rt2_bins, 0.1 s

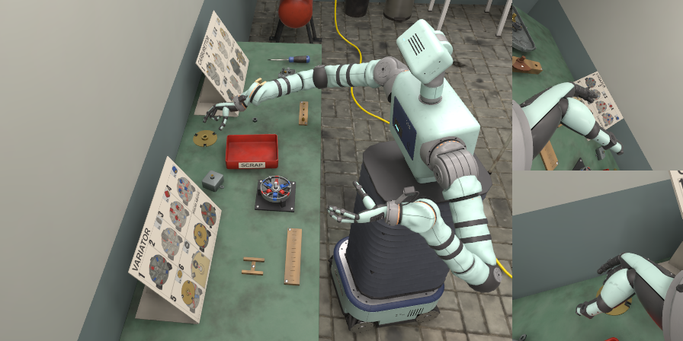R 717 -317 113, 59 60 -54, 71 -71 0, 45, tips 13 0 104, 12 79 105, 5 36 63. L 409 312 348, 57 -81 14, -81 -53 26, 81, tips 13 10 103, 18 -89 104, 3 -89 105. Base. Camera 733 1061 1290, -9 -68 -73, -99 16 -3

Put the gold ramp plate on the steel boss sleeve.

0 128 128 128 128 128 128 114 128 128 128 128 128 128 128 128 128 128 128 128 128 128 128 0 128 128 128 128 128 128 128 128 128 132 114 128
